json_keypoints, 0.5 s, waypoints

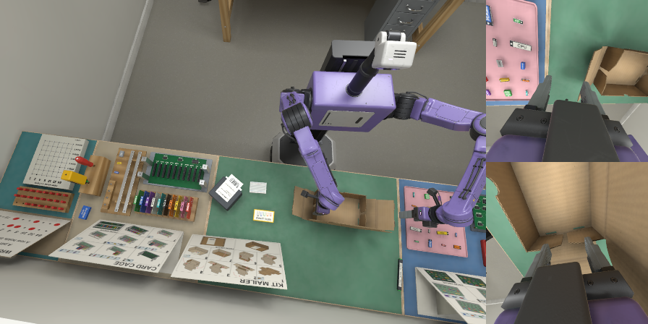R 500 -97 84, 0 1 -100, 99 -11 0, 67. L 534 277 147, -2 -17 -98, -10 -98 18, 58. Base. Camera 660 -410 1243, -29 -3 -96, -6 100 -2
{"right": {"points": [499.3, -98.3, 203.9, 456.3, -92.2, 83.8, 543.2, -101.5, 84.0]}, "left": {"points": [535.9, 297.8, 264.8, 529.8, 238.6, 153.6, 537.7, 315.2, 139.8]}, "base": [0.0, 0.0, 0.000]}

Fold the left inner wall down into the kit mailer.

{"right": {"points": [499.2, -99.0, 196.0, 455.2, -93.6, 76.1, 542.7, -102.8, 75.9]}, "left": {"points": [535.1, 295.6, 220.3, 529.5, 236.2, 109.1, 536.7, 312.9, 95.2]}}
